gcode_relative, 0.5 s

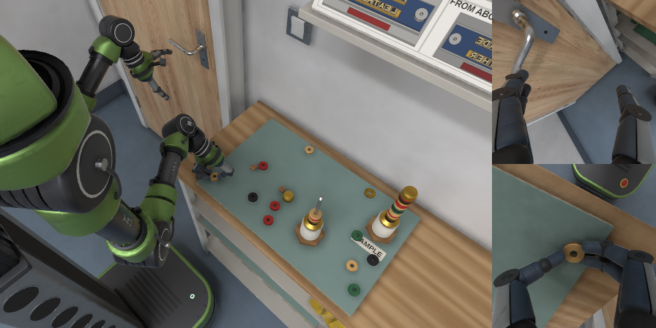R 428 -59 816, 2 -4 -100, -49 87 -5, 22, tips 0 -20 130, 12 19 132, -12 19 131. L 530 259 997, 64 10 -76, -61 -53 -59, 126, tips 0 75 145, 12 -74 147, -12 -74 147. Base. Camera 80 -552 1775, 39 39 -83, 68 -73 -2

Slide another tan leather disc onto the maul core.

T1 G91 G1 X0.1 Y0.1 Z-0.3 A0.0 B0.0 C0.0 S4.9
T1 M100 (thumb) 0.0 3.2 -2.4
T1 M100 (index) 0.0 -0.9 -2.0
T1 M100 (middle) 0.0 -1.2 -2.1
